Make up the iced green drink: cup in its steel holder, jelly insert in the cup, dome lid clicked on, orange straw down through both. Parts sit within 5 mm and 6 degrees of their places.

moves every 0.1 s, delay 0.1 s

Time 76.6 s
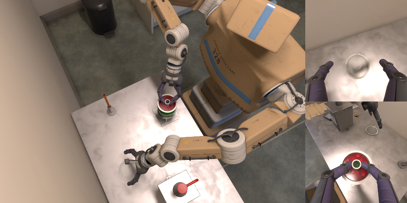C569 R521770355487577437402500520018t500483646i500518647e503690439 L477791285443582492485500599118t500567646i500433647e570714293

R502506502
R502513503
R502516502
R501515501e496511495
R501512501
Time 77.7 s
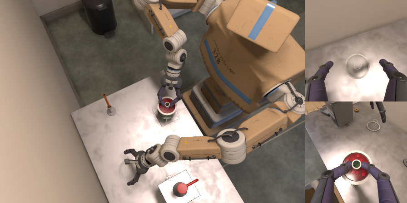C569 R521779355487577437402500520018t500483646i500518647e501696436 L477791285443582492485500599118t500567646i500433647e570714293

Rt500503499i500495499 L502517503t500487500i500512500
R501497500t500499500i500501500 L502523502t500488500i500511500
R501495500t500497500i500503500 L502523501t500493500i500511500
R501488501t500495500i500505500 L502521501t500496500i500512500
R500480501t500485499i500514499 L502519501t500496500i500505500
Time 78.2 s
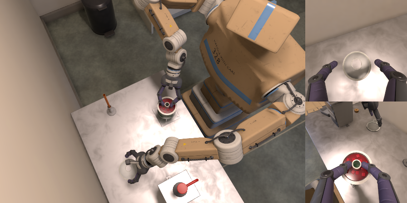C569 R521779355487577437402500520022t500481647i500520647e501696436 L477800285444582492485500599092t500554646i500446647e569720294

R494472501t500488499i500511499 L502514502t500495500i500505500
R485468501t500493500i500507500 L501511501t500500501i500502500
R470472502t500499500 L501506501t500500501i500508500
R459480503 Lt500499500i500509499
R454483503i500499500e495504525 Lt500496500i500509500
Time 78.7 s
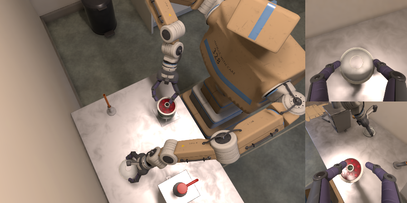C569 R514766355487577437402500520047t500468646i500532647e502689445 L477808286443582492485500599081t500552647i500454647e568726295

R454484503 Lt500494500i500508500
R454484503 Li500508500
R454485503 Lt500494500
R454485502
R454485502
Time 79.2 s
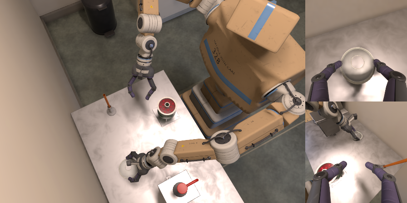C569 R488757357488577437402501520046t500469646i500531647e500692455 L477808286443582492485500599077t500551646i500457647e568726295

R454485502
R455487503
R455488503
R457490502
R467493502 Lt500497500i500505500
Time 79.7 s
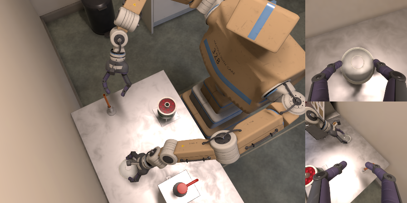C569 R463751358488577437402501520046t500469646i500531647e500693452 L477808286443582492485500599076t500550646i500458647e568726295

R477496501 Li500504500
R489498501 Lt500498500
R498498500 Lt500499500i500503500
Li500502500
Lt500499500
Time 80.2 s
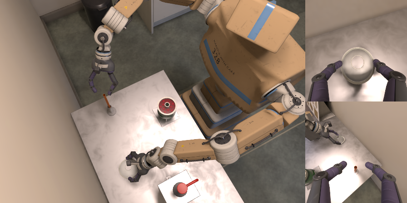C569 R451749358488577437402501520046t500469646i500531647e499694446 L477808286443582492485500599076t500550646i500458647e568726295

hold
Lt500499500i500501500
L502498501
hold
Li500502500
Lt500496500i500504500
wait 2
Rt500502500i500496499 L503487501t500498500
Rt500505499i500492498 L504475504
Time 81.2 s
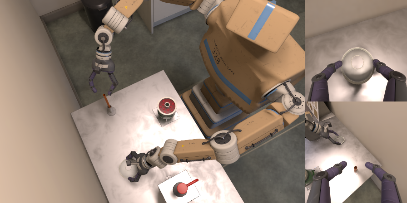C569 R451749358487577437402500520046t500469646i500531647e500694446 L477808286444582492485500599076t500550646i500458647e568726295

Rt500502500i500497499 L510467514
Rt500504499i500494499 L518467525
Rt500500501i500502501 L523468533
L525471536i500503500
R501499501 L526471538
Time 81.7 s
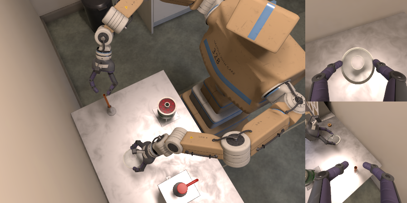C569 R451749358487577437402500520036t500473646i500525646e500694446 L484791297443582491485500599076t500550646i500458647e573711290

L526472538
Ri500501500 L525472538t500499500
L525472538
L526471539e502474516
L526472539
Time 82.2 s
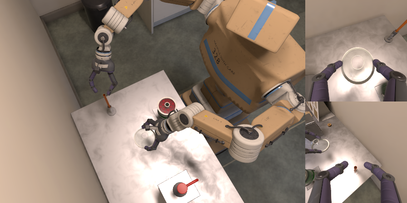C569 R451749358487577437402500520039t500472646i500528647e499694446 L498777317443581492485500599076t500550646i500458647e577698292

L526474539
L526477539
L528481541i500502500
L529487543
L528497543
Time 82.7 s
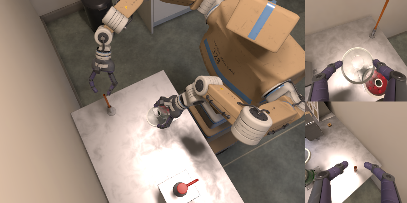C569 R451749358487577437402500520039t500472646i500528647e499694446 L511765338443582492485500599076t500550646i500458647e578685302

L526506539
L520512529t500498500e491499527
L513513518
L507508509
Li500503499
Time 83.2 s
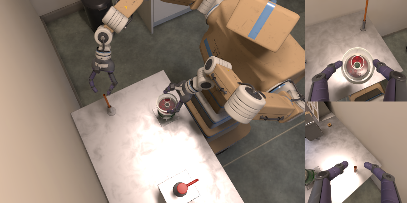C569 R451749359487577437402500520039t500472646i500528647e499694446 L521770354443582492485500599076t500550646i500458647e574682318

L502499500
Lt500496500i500505499
L502500500t500495500i500506500
L502506499i500507500
L502513497t500494501i500509500
L502516497
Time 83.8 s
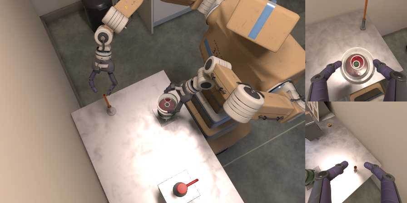C569 R451749358487577437402500520039t500472646i500528647e499694446 L521771354443582492485500599078t500551646i500456646e573683318

L502515499t500494500
L502513500
L502510500
L502508500
L502508500
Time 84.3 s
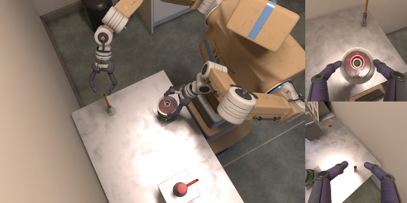C569 R451749358487577437402500520039t500472646i500528647e499694446 L521779354443582492485500599079t500551646i500456646e569688319

L502507500
hold
L502501500
L502497500
L502493499
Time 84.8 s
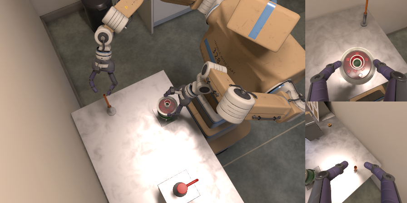C569 R451749358487577437402500520039t500472646i500528647e499694446 L521780354443582491485500599079t500551646i500456646e569689319

L502491500
L502492500
hold
hold
L501497500
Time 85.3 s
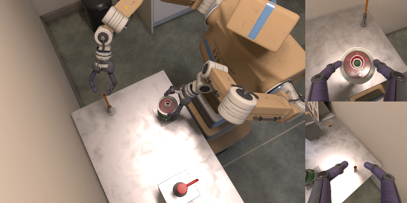C569 R451749359487577437402500520039t500472646i500528647e499694446 L522778354443582492485500599079t500551646i500456647e570687319

L501498500
L502501500
L502505501
L502503501
L502500500
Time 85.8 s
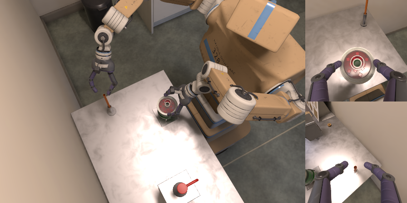C569 R451749358487577437402500520039t500472646i500528647e499694446 L521779354444582492485500599079t500551646i500456647e569688319

hold
hold
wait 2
L501499499
hold
L502499499
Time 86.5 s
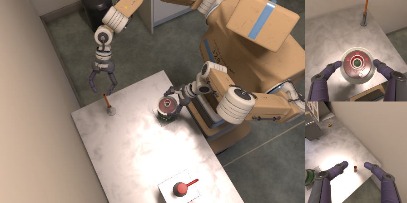C569 R451749358487577437402500520039t500472646i500528647e499694446 L521779354443582492485500599079t500551646i500456647e569688319

hold
hold
R503509500t500506500i500495500 Lt500495500i500508499
R503519501 L502498499t500498500i500503500
R503524501t500506500i500495500 Lt500501500i500499500
R503523500t500506500i500495500 L501495500t500503500i500496500
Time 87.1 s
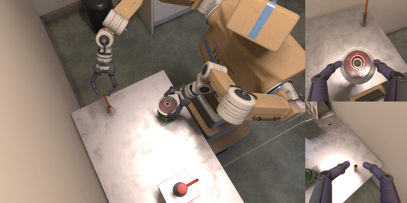C569 R451755359487577437402500520030t500477646i500524647e498696447 L522779354443582492485500599080t500552646i500456647e569688319

R502519500t500506500i500495500 L501487500t500505500i500494500
R502513500t500506500i500495500 L501479500t500513500i500484500
R502507500t500506500i500495500 L502471499t500509500
Rt500506500i500495500 L501466496t500503500
Rt500506500i500495500 L499468483
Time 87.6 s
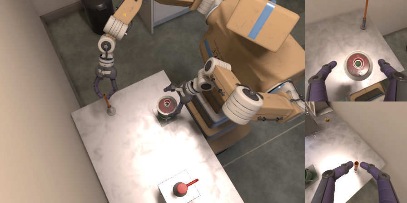C569 R452763359487577437402500520014t500486646i500517647e496701448 L521769353443582492485500599107t500564646i500441647e573684317

Rt500506500i500495500 L496473468t500498500
Rt500506500i500495500 L495480457e522496461
Rt500503498i500496498 L494486452
Rt500505497i500491496 L494488451
Rt500508495i500486493 L494489451
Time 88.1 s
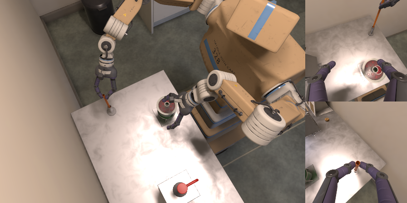C569 R452763359487577437402500520006t500491647i500514647e496701448 L518758334443582492486500599106t500562646i500439647e584679301

Ri500487494 L494489453
Ri500487495 L495489455
L496491466
L497494475
L499496488
